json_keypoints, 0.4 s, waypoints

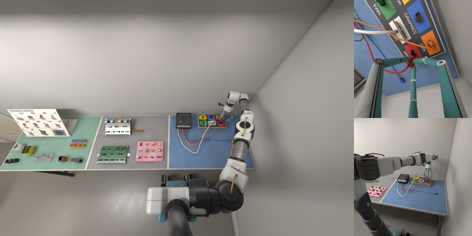R 635 -454 110, -18 0 -98, 49 -87 -9, 16, tips 0 -18 199, 5 3 196, -16 11 200. Base. Camera 44 -11 1199, 49 0 -87, -1 -100 -1
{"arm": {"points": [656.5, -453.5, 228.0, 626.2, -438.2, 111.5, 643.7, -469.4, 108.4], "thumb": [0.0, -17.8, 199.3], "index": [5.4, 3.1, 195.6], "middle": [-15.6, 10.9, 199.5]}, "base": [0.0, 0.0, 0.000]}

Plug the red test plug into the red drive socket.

{"arm": {"points": [654.5, -445.2, 214.0, 628.1, -437.1, 96.8, 637.8, -454.5, 95.2], "thumb": [0.0, -7.9, 196.3], "index": [5.4, 2.9, 195.6], "middle": [-5.9, -2.2, 194.8]}, "base": [0.0, 0.3, 0.000]}
